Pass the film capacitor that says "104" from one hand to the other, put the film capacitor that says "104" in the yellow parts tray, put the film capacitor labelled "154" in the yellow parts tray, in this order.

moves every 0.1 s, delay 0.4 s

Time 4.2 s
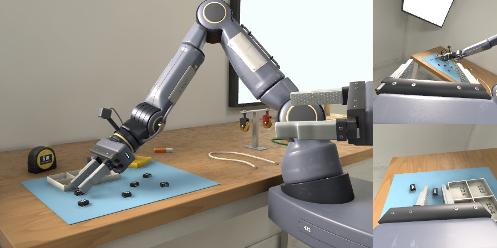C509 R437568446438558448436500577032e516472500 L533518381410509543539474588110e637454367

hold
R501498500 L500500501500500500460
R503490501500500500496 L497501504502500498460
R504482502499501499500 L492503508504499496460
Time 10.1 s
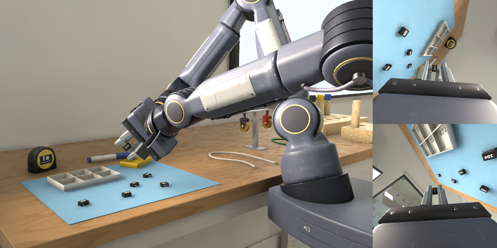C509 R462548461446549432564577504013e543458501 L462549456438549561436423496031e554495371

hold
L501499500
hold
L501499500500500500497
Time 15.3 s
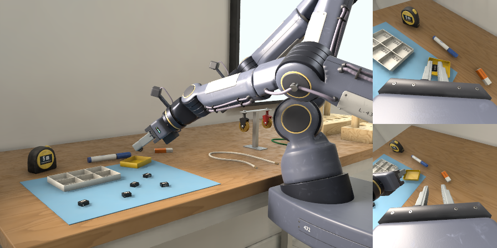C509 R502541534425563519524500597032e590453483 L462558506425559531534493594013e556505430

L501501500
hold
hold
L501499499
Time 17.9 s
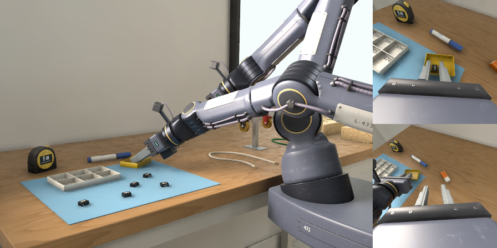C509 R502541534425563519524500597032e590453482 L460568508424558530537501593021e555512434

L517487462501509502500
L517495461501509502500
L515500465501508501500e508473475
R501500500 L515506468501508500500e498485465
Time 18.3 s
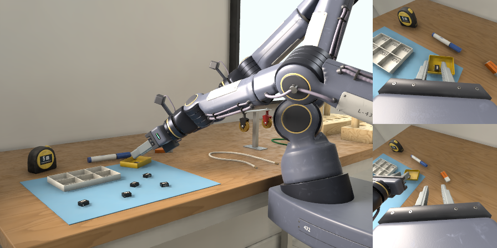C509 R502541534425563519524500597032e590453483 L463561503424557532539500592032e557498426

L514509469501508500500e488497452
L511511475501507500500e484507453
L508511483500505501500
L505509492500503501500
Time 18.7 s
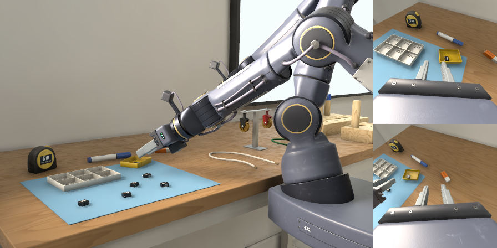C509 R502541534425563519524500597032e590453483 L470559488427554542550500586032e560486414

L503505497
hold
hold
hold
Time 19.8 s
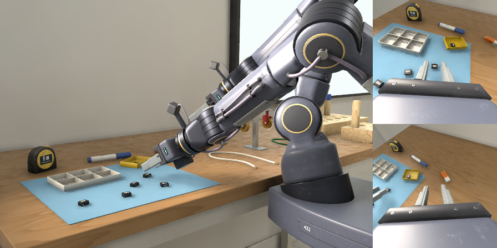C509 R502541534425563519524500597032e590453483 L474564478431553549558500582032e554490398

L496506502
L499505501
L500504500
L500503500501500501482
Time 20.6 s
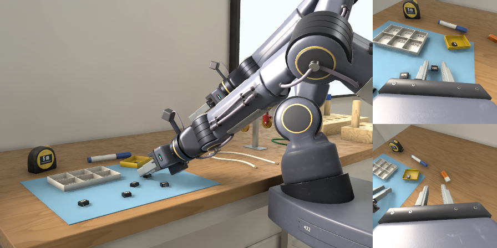C509 R502541534425563519524500597032e590453483 L471569481431553550559500581032e551495399

hold
L501491502
L499484507500500500495
L495479517500501500500
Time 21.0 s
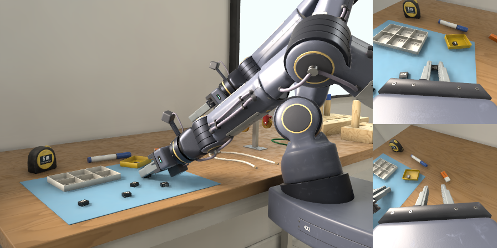C509 R502541534425563519524500597032e590453483 L471569480431553550559500581017e551495399

L491479526500503500500
L489482533500504501500e529493572
L487485537500504501500e528508572
L487491538500503501500e519524561
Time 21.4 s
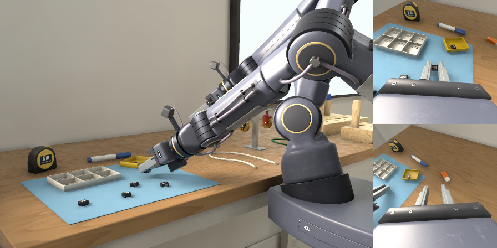C509 R502541533425563519524500597032e590453483 L469565484432553550559499581017e554491406

L487495537500503501500
L488500533500503501500
L490503528500503500500
L493507521500502500500
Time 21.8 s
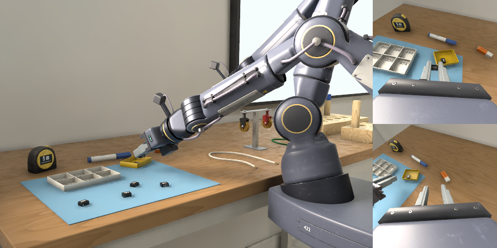C509 R502541534425563519524500597032e590453483 L464559499435553554564499577017e564493434

L496509513500502501500
L498507506
L499503501
hold
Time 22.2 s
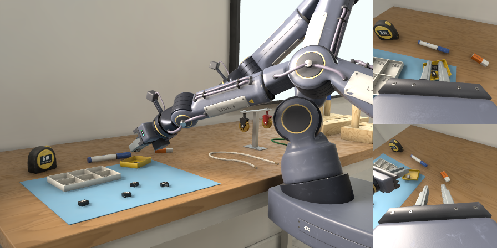C509 R502541534425563519524500597032e590453483 L459560511437554556567500574017e564507444

L501499499
hold
hold
L500503500
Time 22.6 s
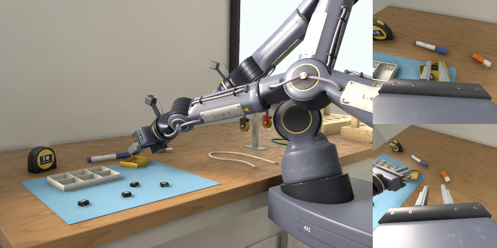C509 R502541534425563519524500597032e590453483 L459562513437553557568500574017e563511445

L499506501
L499510501
L499510501
L499509500
L500506500500500499500
L501505500
L501504499500500500510
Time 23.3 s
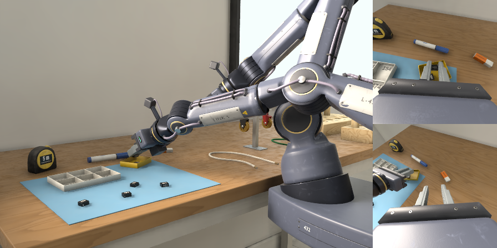C509 R502541534425563519524500597032e590453483 L458565513437553557568500574017e562515445

L501502499501500500508
L501500499
hold
hold
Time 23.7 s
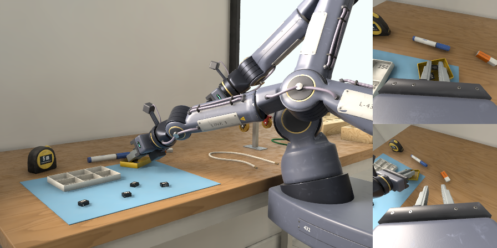C509 R502541534425563519524500597032e590453483 L458568514438554557568500574017e562517445

hold
hold
hold
L502493498
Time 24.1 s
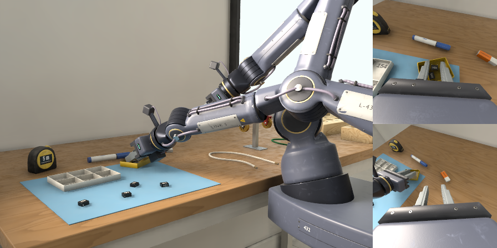C509 R502541534425563519524500597032e590453483 L458569513438553558568499574025e561517445

L503485497500500501507
L507477495
L511472491
L516468485
L520468481
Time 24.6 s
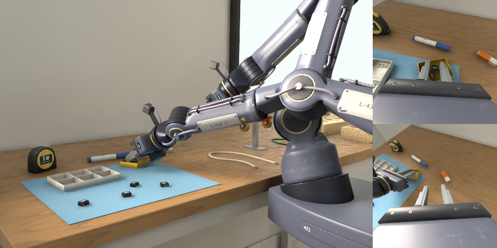C509 R502541534425563519524500597032e590453483 L458566513438553558568499574025e562514444

L521472480
L520478482
L515483485
L511487489
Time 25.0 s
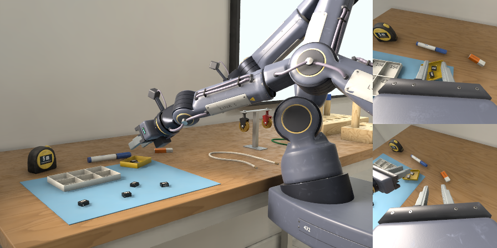C509 R502541534425563519524500597032e590453483 L464554508437552558568500574032e567497441

L506493494
hold
hold
hold
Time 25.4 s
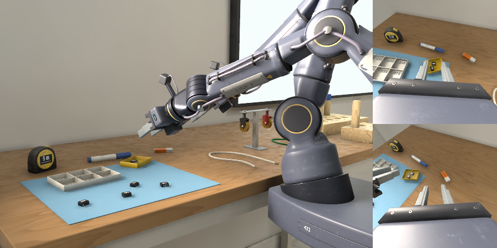C509 R502541534425563519524500597032e590453483 L470547502437552558568500574032e571485435

hold
hold
L501499499
hold
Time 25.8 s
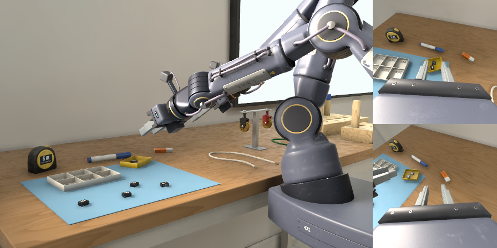C509 R502541534425563519524500597032e590453483 L470546502438553558568500574032e571485435

hold
hold
hold
hold
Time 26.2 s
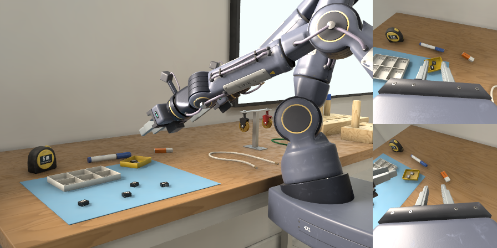C509 R502541534425563519524500597032e590453483 L470546502438553558568500574032e571485435

hold
hold
hold
hold
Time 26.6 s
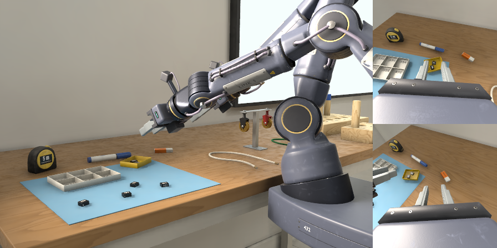C509 R502541534425563519524500597032e590453483 L470546502438553558568500574032e571485435

done
